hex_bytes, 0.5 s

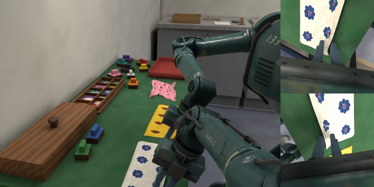R 88 467 680, -39 92 7, -90 -39 19, 17. L 53 468 504, -38 92 9, 90 39 -19, 17. Base. Camera 490, 0 40 92, 100 0 0

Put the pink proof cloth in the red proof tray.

8068C367B9F67F37FFBA47F474067D5F97F2803B9D800800800
